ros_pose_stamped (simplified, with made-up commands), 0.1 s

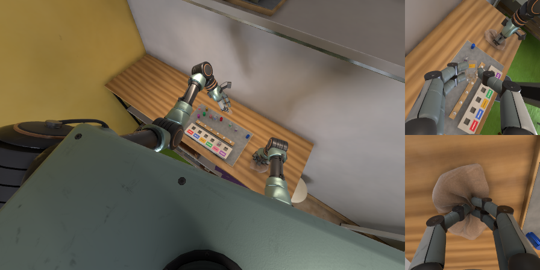R 454 -207 23, 0 0 -100, 32 95 0, 0, tips 0 -11 144, 12 6 146, -12 3 146. L 582 71 247, 0 -61 -79, -94 -26 20, 14, tips 0 15 145, 12 -15 146, -12 -17 146. Base. Head 22 64. Camera 109 23 865, 40 16 -90, 37 -93 0
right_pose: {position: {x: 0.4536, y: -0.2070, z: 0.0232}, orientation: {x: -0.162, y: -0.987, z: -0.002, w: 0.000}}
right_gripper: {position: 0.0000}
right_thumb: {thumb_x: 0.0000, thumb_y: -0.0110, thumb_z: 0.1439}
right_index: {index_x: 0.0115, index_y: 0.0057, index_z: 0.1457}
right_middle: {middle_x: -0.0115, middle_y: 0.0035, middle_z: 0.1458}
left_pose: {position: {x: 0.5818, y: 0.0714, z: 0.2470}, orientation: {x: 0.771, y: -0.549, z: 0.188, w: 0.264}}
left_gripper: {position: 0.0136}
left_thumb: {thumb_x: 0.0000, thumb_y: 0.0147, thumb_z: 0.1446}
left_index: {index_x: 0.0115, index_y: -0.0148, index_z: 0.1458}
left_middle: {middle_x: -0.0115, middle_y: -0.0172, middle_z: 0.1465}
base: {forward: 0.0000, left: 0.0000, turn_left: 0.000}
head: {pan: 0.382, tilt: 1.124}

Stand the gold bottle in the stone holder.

right_pose: {position: {x: 0.4533, y: -0.2070, z: 0.0226}, orientation: {x: -0.161, y: -0.987, z: -0.002, w: 0.000}}
right_gripper: {position: 0.0541}
right_thumb: {thumb_x: 0.0000, thumb_y: -0.0470, thumb_z: 0.1459}
right_index: {index_x: 0.0115, index_y: 0.0448, index_z: 0.1477}
right_middle: {middle_x: -0.0115, middle_y: 0.0405, middle_z: 0.1479}
left_pose: {position: {x: 0.5819, y: 0.0713, z: 0.2473}, orientation: {x: 0.771, y: -0.549, z: 0.188, w: 0.264}}
left_gripper: {position: 0.0000}
left_thumb: {thumb_x: 0.0000, thumb_y: -0.0049, thumb_z: 0.1350}
left_index: {index_x: 0.0115, index_y: -0.0008, index_z: 0.1399}
left_middle: {middle_x: -0.0115, middle_y: 0.0000, middle_z: 0.1395}
head: {pan: 0.381, tilt: 1.124}
